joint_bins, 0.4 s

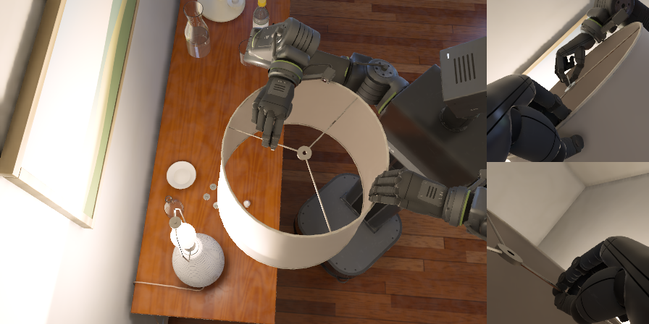R joints 105 52 -41 103 81 -73 28, 489 -188 800, 58 38 -72, 64 33 69, 0, tips 13 38 102, 19 44 104, 5 44 103, -9 36 47, -18 35 42. L joints 124 38 -62 96 115 -64 14, 393 8 797, 21 -46 -86, -36 78 -50, 1, tips 13 -33 103, 18 -48 105, 3 -46 104, -11 -51 102, -23 -60 91. Torso joints 944. Camera 743 23 1554, -24 -27 -93, -76 65 1

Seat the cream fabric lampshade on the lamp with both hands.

170 117 94 90 141 132 111 0 128 128 128 128 128 128 128 127 128 128 128 128 128 128 128 137 114 131 94 133 117 114 0 128 128 128 128 128 128 128 128 128 128 128 128 128 128 128 128
